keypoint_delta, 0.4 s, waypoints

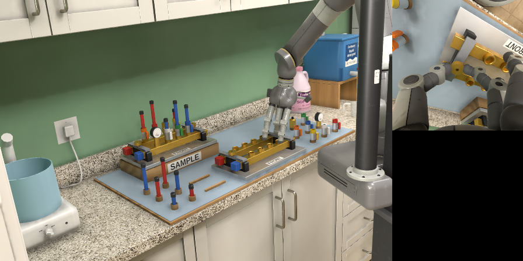R 280 525 1531, -12 99 6, -45 0 -89, 20, tips 0 -24 174, 30 95 176, 0 20 176, -30 94 177. Camera 1502, -3 31 95, 100 9 0

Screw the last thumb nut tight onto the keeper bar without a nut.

R496500499510501483506499521t500517494i500500500m500474489r500500500
